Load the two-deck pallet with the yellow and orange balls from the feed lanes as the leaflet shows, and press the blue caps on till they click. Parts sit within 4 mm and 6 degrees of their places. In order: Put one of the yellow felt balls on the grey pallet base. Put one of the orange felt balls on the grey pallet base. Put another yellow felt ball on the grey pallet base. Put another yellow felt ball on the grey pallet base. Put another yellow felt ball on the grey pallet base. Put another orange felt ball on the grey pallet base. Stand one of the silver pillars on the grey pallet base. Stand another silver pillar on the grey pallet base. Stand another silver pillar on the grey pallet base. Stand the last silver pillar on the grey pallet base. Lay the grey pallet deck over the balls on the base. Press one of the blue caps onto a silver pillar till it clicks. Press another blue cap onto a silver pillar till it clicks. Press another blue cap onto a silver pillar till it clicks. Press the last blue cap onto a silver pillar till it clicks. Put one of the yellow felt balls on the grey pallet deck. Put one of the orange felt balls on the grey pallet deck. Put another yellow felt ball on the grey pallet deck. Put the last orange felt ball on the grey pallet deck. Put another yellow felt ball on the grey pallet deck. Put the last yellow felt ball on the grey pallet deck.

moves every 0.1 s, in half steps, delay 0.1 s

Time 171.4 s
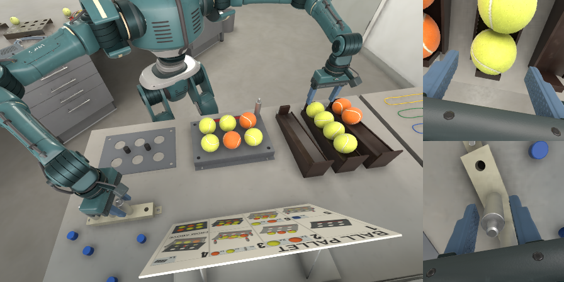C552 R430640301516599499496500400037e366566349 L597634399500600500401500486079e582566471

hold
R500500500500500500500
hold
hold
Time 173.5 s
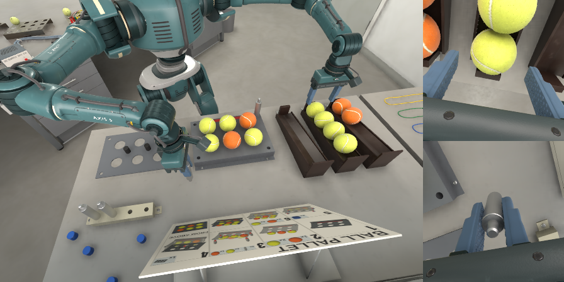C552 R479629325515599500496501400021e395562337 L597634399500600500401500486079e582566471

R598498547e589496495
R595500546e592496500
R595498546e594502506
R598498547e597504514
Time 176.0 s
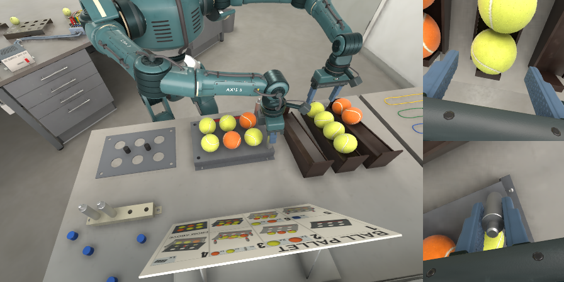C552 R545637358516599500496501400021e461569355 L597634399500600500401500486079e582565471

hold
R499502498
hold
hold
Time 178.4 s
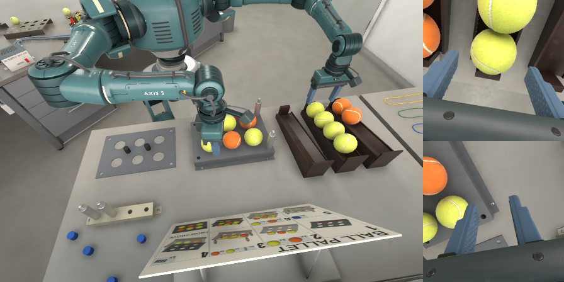C552 R496619335505600500489500401037e418558336 L597634399500600500401500486079e582566471

R400500457501504509500
R402500456501504509500
R402500456501504509500
R399500455501506509500
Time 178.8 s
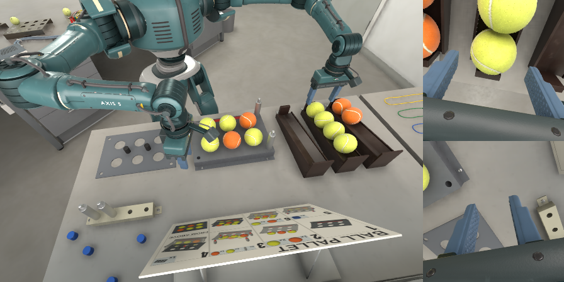C552 R474619325499600500486500401037e400557336 L597634399500600500401500486079e582566471

R399500455502506506500e432496518
R399500455502504506500
R401500454501504509500
R401500454501504509500
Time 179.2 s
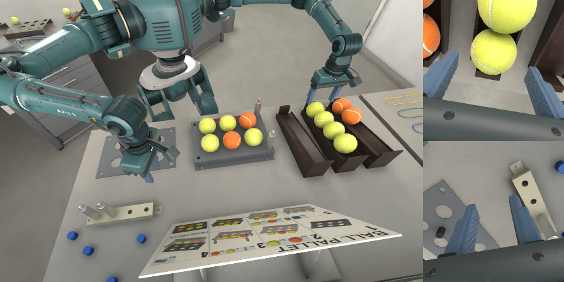C552 R451619315494600501483500401037e384557340 L597634399500600500401500486079e582566471

R401502454501504509500
R402506456501504509500
R410512460
R423520466501502504500
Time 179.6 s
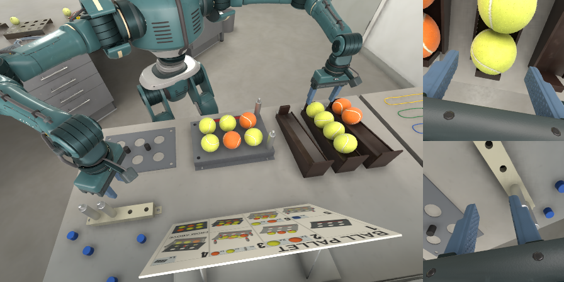C552 R430619305488599503480500402037e373559345 L597634399500600500401500486079e582566471

R447524476e484498511
R472524488e490496507
R489516495e495502503
hold
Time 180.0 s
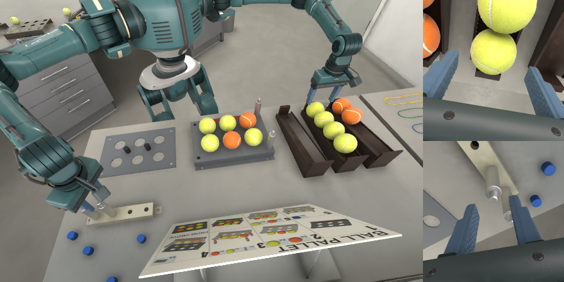C552 R417624300486599503479500402037e368560348 L597634399500600500401500486079e582566471

hold
hold
hold
R500514500
R500532500500502500500
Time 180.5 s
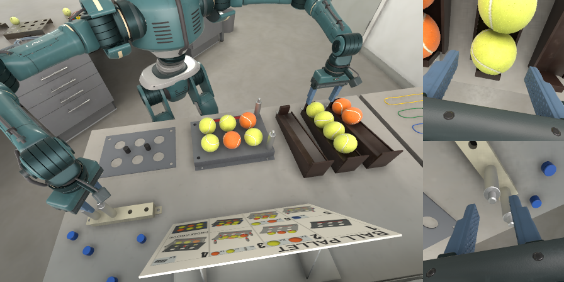C552 R417625300486599503479500402037e368560348 L597634399500600500401500486079e582566471

R500554500
R500564500
R500552500
R500532500
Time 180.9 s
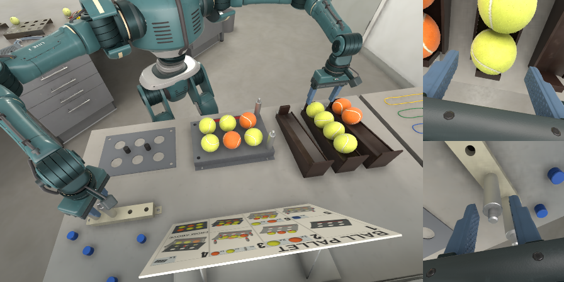C552 R417636300486599503478500402037e370563347 L597634399500600500401500486079e582566471

R500516500
hold
hold
R500500500500500500463
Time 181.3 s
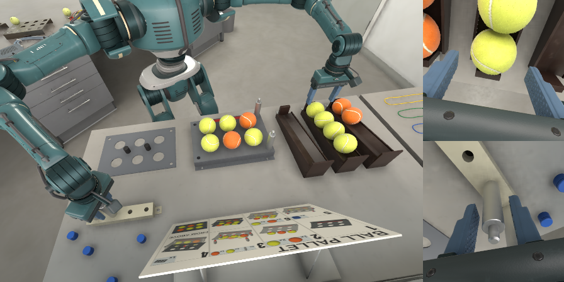C552 R417640300486599503478500402037e370564346 L597634399500600500401500486079e582566471

hold
hold
hold
R502496499
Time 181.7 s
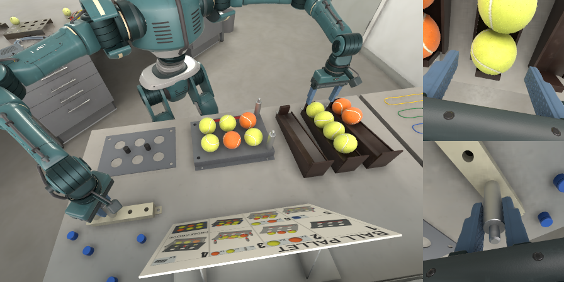C552 R417640300486599503478500402021e370564346 L597634399500600500401500486079e582566471

R502484499
R501470502
R501460502
R506456508
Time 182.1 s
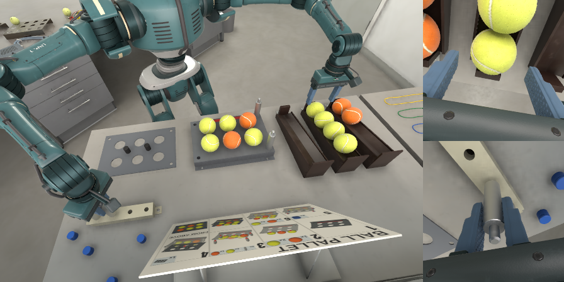C552 R417637300486599503478500402021e370564347 L597634399500600500401500486079e582566471

R520462530
R536476555500502500500
R548486576500504500500
R556492588500506500500e508492497
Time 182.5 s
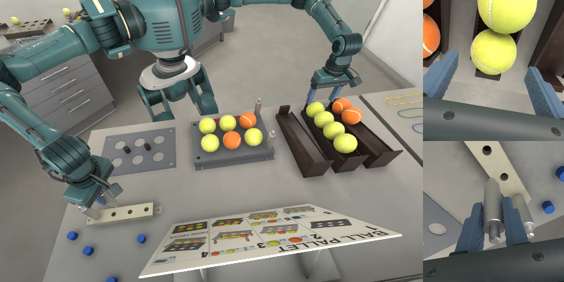C552 R421629306486599503478500403021e368562348 L597634399500600500401500486079e582566471

R562498593501506502500e513490491
R562500593503506501500
R560500595502506499500
R560500595502506499500
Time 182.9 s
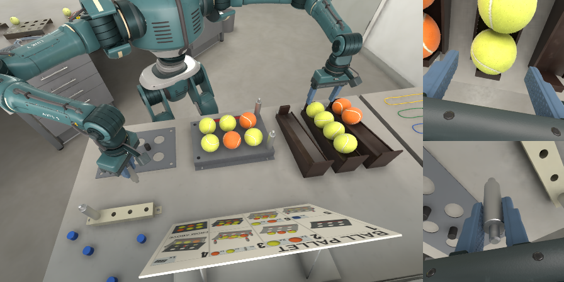C552 R434628326486599503473499404021e371561346 L597634399500600500401500486079e582566471

R561500592502506499500
R562500593502506499500e555494474
R561500592500506500500e564492473
R561500592500506500500e574496473
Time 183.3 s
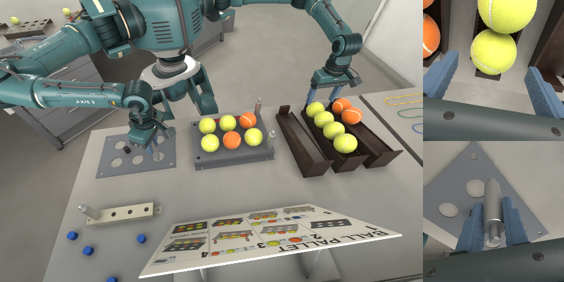C552 R447628347486599504469500405021e380561341 L597634399500600500401500486079e582566471

R559500593502506499500e582502478
R559498593502506499500e594500481
R561500592502506499500e599502485
R561500592502504499500e608506494
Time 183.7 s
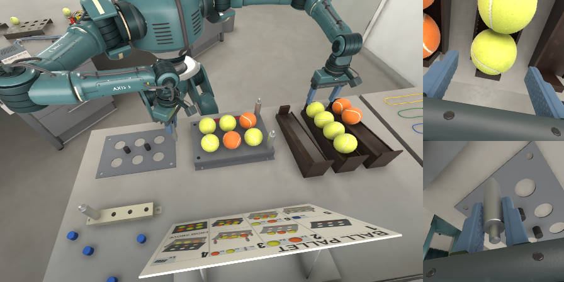C552 R460628368486599505465500406021e399560336 L597634399500600500401500486079e582566472

R553502580500504500500e600504501
R545498566500504500500
R533498548502502499500
R519500531
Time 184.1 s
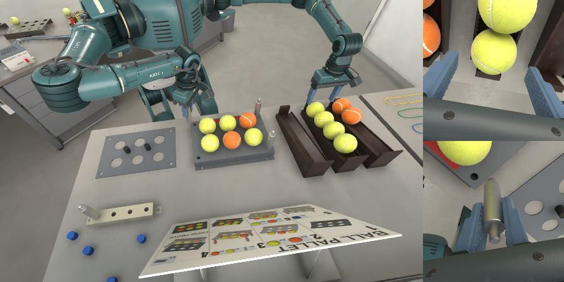C552 R472628386486599505462500408021e421561336 L597634399500600500401500486079e582565471

R508500512
hold
hold
R500512500
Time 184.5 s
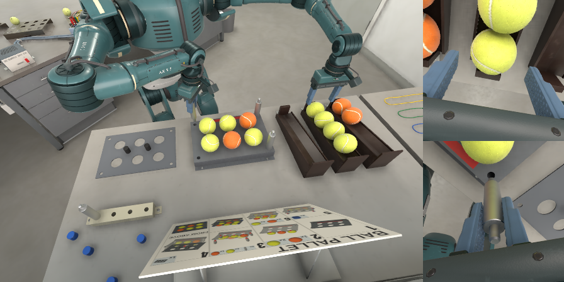C552 R475628390487599506462501408021e426562337 L597634399500600500401500486079e582565471

R499524503499500498500
R498528501
R500526500
R500526500
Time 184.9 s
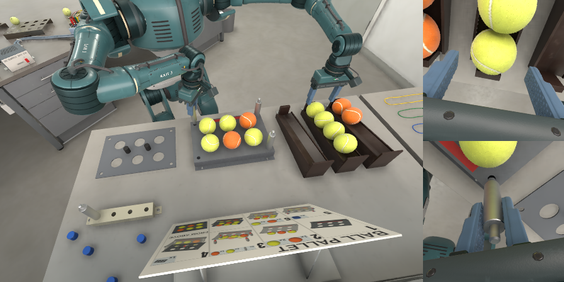C552 R474632390487599506462501408021e426564337 L597634399500600500401500486079e582565471

R500524500
R500522500
R500518500
hold
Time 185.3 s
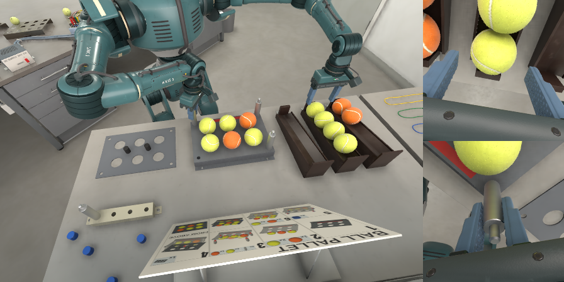C552 R474638390487599506462501408021e426567337 L597634399500600500401500486079e582565471

hold
R500504500502500499513
hold
hold
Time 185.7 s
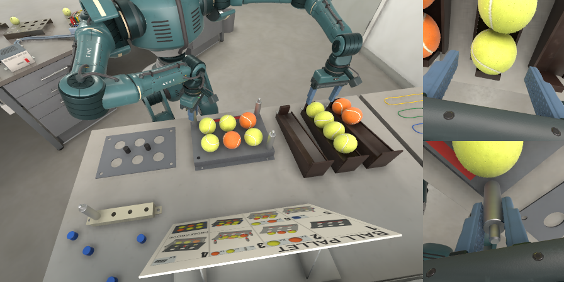C552 R475638390487599506462501408022e426568337 L597634399500600500401500486079e582565471

hold
R500498500
R500486500
R500470500
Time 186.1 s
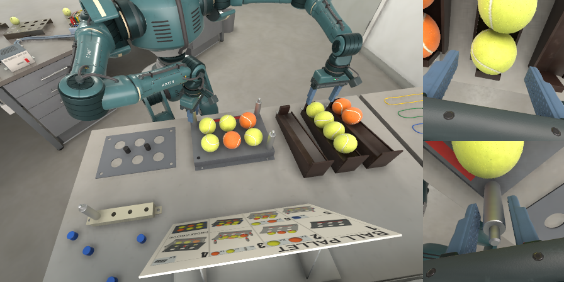C552 R475639390488599507462501408034e426568337 L597634399500600500401500486079e582565471

R499444498
R497420495498500501503
R485412481498504501500e472444498
R471414464500506500500e442446496
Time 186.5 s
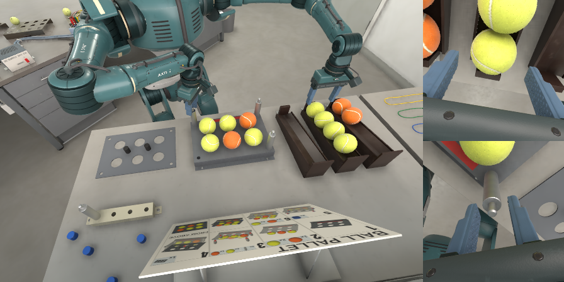C552 R474627389488599506462501408034e425562337 L597634399500600500401500486079e582565471

R456432443501506502500
R443456428501508502500
R437478419500510500500
R436492418500510500500
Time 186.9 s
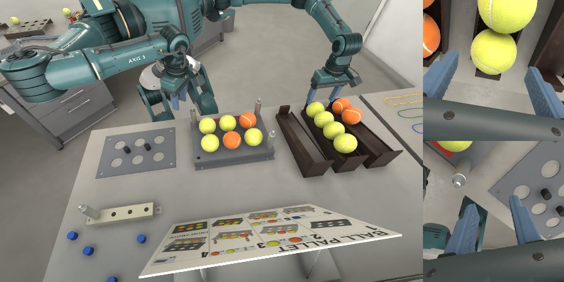C552 R465612377488599507457501410037e406554336 L597634399500600500401500486079e582566471

R435500416499508503500
R435502416499508503500
R435502416498510501500
R434500414498510501500
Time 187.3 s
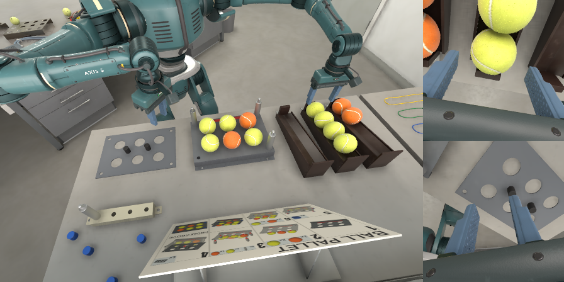C552 R451611359488599508451501413037e383557341 L597634399500600500401500486079e582566471

R437500415500508500500
R437500415500508500500e447504532
R435500416498510501500e459500528
R434500414498510501500
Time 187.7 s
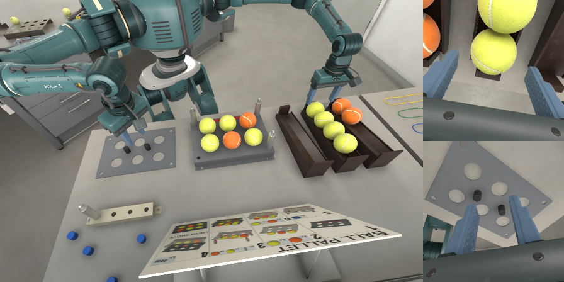C552 R437611340489599509445501417037e368559348 L597634399500600500401500486079e582566471

R437500415498508501500
R437500415498508501500
R435502416499510503500
R436506418499510503500
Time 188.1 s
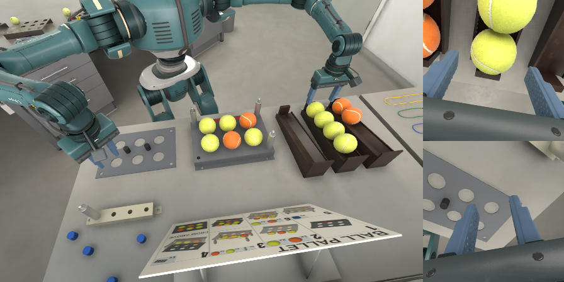C552 R422611321489599509439501421037e362560353 L597634399500600500401500486079e582566471

R439518418498508501500
R444532422497508499500
R458546442498506501500
R474554462
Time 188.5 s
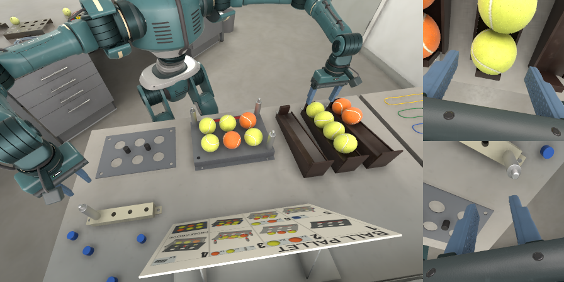C552 R408615303490599510434501425037e362561353 L597634399500600500401500486079e582566471

R488546479e508504494
R497532492e504498499
R502516499
hold
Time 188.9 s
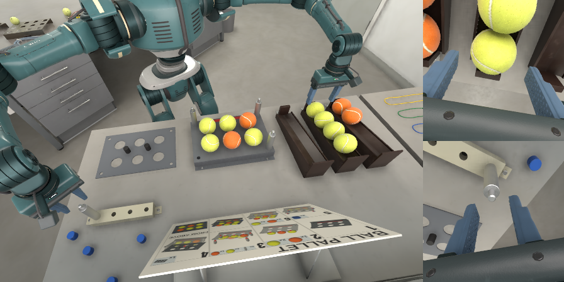C552 R404625298489599510433500426037e363562351 L597634399500600500401500486079e582566471

hold
hold
R500514500500502500500
R500532500
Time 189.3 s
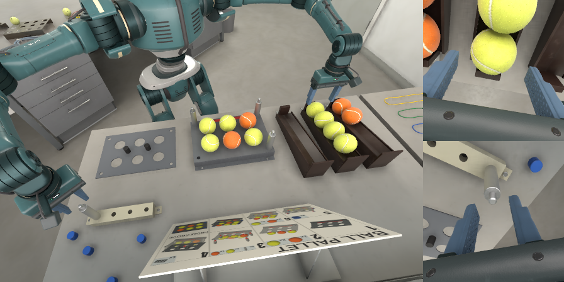C552 R405626298489599510433500426037e363562351 L597634399500600500401500486079e582566471

R500552500
R502562499499500498500
R503552501
R500534500
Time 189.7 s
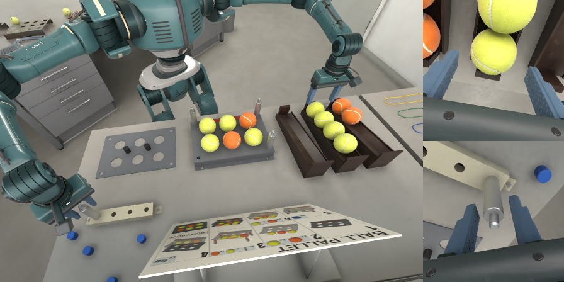C552 R405637298490599510432500426037e364565350 L597634399500600500401500486079e582566471

R498516501
R500504500
hold
R500498500500500500463
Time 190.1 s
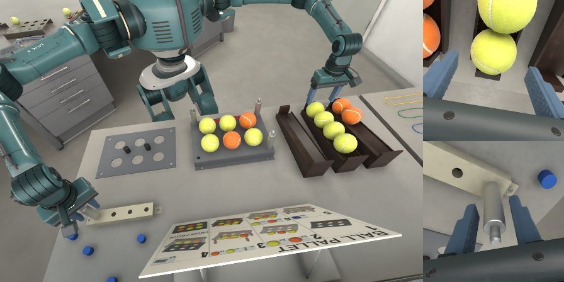C552 R405640298490599509432500426037e365566350 L597634399500600500401500486079e582566471

hold
R500500500
hold
hold
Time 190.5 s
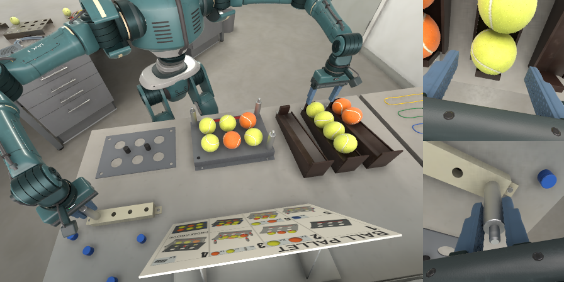C552 R405640298490599509432500426021e365566350 L597634399500600500401500486079e582566471

hold
R500498500
R500488500
R500472500
R501460502
R506454505
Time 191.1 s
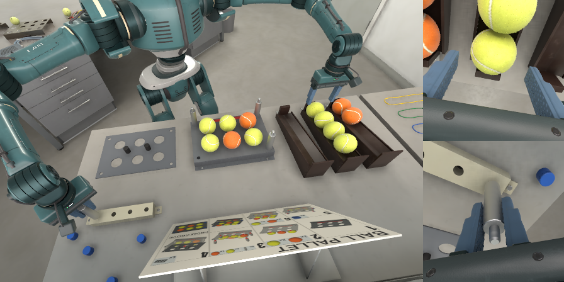C552 R405637298490599509432500426021e364565351 L597634399500600500401500486079e582566471

R527462518
R552474533500502500500
R573486547502504499500
R585492556502506499500e525492483 Le501500502
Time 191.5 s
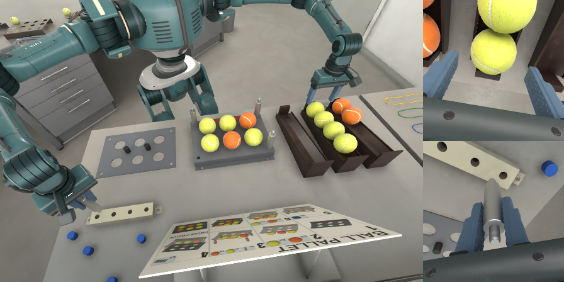C552 R411629302490599509432500427021e364564351 L597634399500600500401500486079e582566471

R590496560500506500500
R591496559500506500500
R591500561502508499500
R590500560502508499500
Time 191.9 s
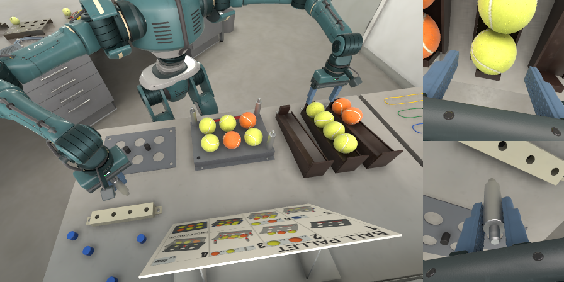C552 R430628315490599510429500430021e370563347 L597634399500600500401500486079e582566471

R590498560502506499500e557496473
R590498560500506500500e560494474
R589500558500506500500e570498474
R589500558502506499500e572500477
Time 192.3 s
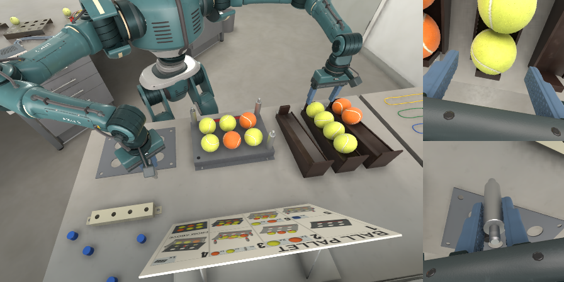C552 R450628329491599511425500434021e382562341 L597634399500600500401500486079e582566471

R589498558502508499500e574500481
R587498556499508498500e579504484
R580498552e575504489
R566500542502502499500e564500495
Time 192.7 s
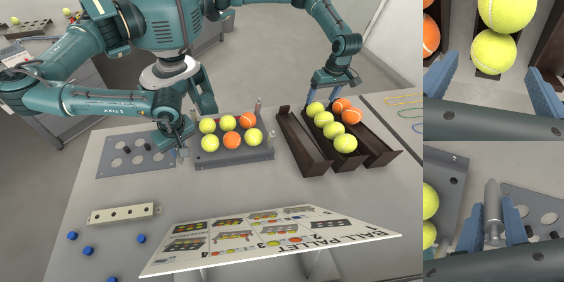C552 R470628342491599512421501438021e399563336 L597634399500600500401500486079e582565471

R545498530502502499500
R527498518
R512500506
R503500501
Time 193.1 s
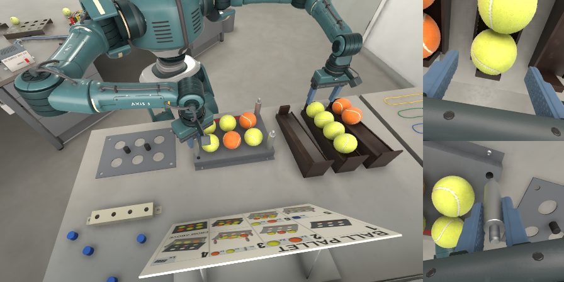C552 R480628349492599513421501439021e410563335 L597634399500600500401500486079e582565471

hold
hold
R498510501
R498522501497500499500
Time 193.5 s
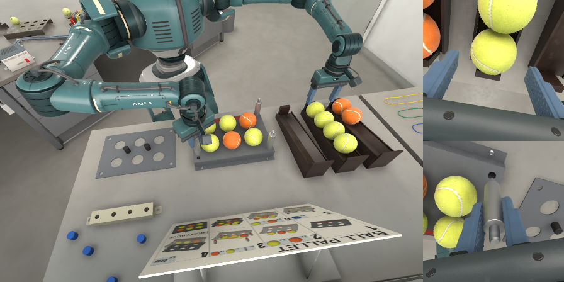C552 R481628349492599513421501439021e410563335 L597634399500600500401500486079e582565471

R498530501
R498530501
R500526500
R500524500
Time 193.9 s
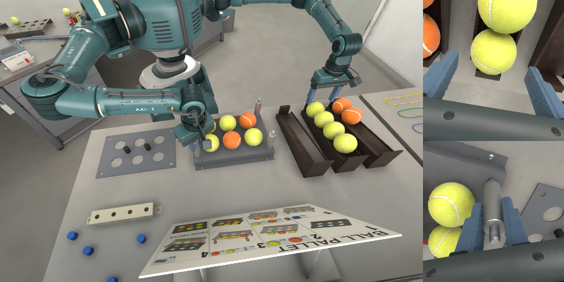C552 R480634349492599511421501439021e410565335 L597634399500600500401500486079e582565471

R500522500
R500518500
hold
R500502500
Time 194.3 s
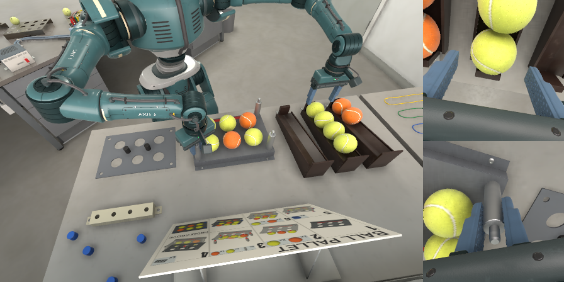C552 R480639349492599511421501439021e411568335 L597634399500600500401500486079e582565471

hold
hold
R500502500500500500513
hold
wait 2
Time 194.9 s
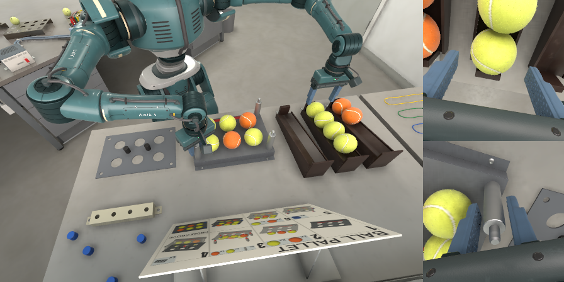C552 R480639349492599511421501439034e411568336 L597634399500600500401500486079e582565471

R500492500
R500480500
R500466500
R500454500
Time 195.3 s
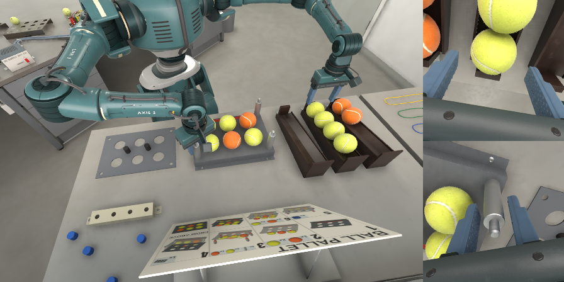C552 R480636349492599511421501439034e411567335 L597634399500600500401500486079e582565471

R488458504501502502540e484476499
R465476509504504502540e468484500
R439496513505510504540e443496503
R416512519509520506540e425504508
